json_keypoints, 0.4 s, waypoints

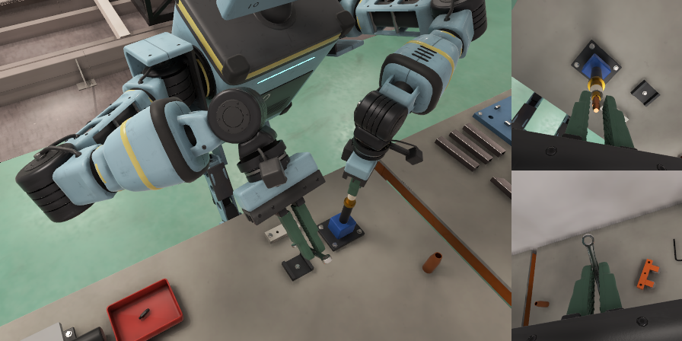R 555 -288 1208, 76 5 -65, -8 -98 -16, 8. L 439 -20 1015, 0 0 -100, 36 -93 0, 17. Base. Camera 713 -511 1691, -50 39 -77, 60 80 2
{"right": {"points": [464.2, -293.3, 1286.1, 555.9, -273.9, 1209.9, 553.7, -301.3, 1205.4]}, "left": {"points": [438.9, -20.2, 1134.7, 445.8, -37.4, 1014.7, 432.4, -2.9, 1014.7]}, "base": [0.0, 0.0, 0.000]}

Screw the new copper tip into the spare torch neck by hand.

{"right": {"points": [464.6, -292.6, 1286.9, 555.6, -277.5, 1209.5, 554.0, -297.2, 1206.4]}, "left": {"points": [439.1, -20.2, 1135.8, 454.3, -30.8, 1015.8, 424.2, -9.2, 1015.7]}}
